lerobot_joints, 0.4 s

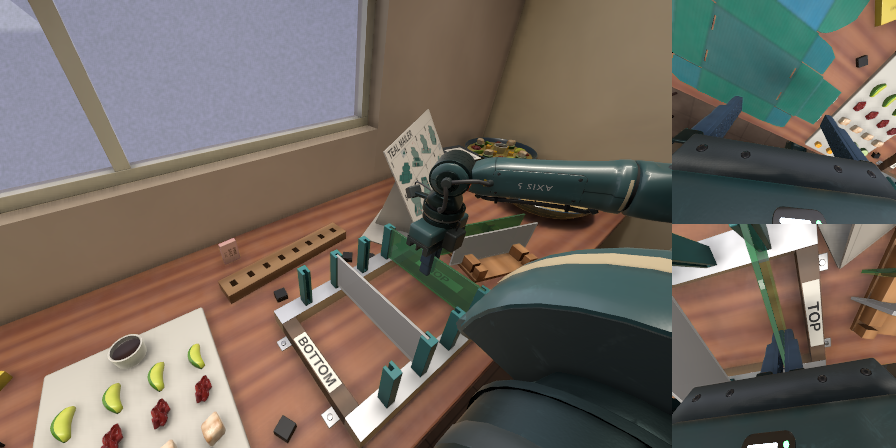R joints 62 98 -71 119 -91 81 22, 313 -445 84, 0 0 -100, 0 -100 0, 4. L joints 108 88 -89 115 -81 107 -134, 340 419 215, 0 0 -100, 30 -95 0, 110. Torso joints 397. Base. Camera 99 -51 491, 65 -48 -59, -60 -80 0
{"right_j1.pos": 62.4, "right_j2.pos": 97.7, "right_j3.pos": -70.9, "right_j4.pos": 119.2, "right_j5.pos": -90.8, "right_j6.pos": 81.3, "right_j7.pos": 22.5, "right_grip.pos": 4, "left_j1.pos": 108.2, "left_j2.pos": 87.8, "left_j3.pos": -89.0, "left_j4.pos": 115.2, "left_j5.pos": -80.9, "left_j6.pos": 107.0, "left_j7.pos": -133.7, "left_grip.pos": 100, "t1.pos": 397.3, "forward.pos": 0.0, "left.pos": 0.0, "turn_left.pos": 0.0}

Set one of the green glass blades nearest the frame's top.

{"right_j1.pos": 62.2, "right_j2.pos": 97.7, "right_j3.pos": -71.0, "right_j4.pos": 119.3, "right_j5.pos": -91.0, "right_j6.pos": 81.0, "right_j7.pos": 22.6, "right_grip.pos": 22, "left_j1.pos": 108.3, "left_j2.pos": 87.7, "left_j3.pos": -88.9, "left_j4.pos": 115.1, "left_j5.pos": -80.9, "left_j6.pos": 107.2, "left_j7.pos": -133.7, "left_grip.pos": 100, "t1.pos": 396.8, "forward.pos": 0.2, "left.pos": 0.0, "turn_left.pos": 0.0}
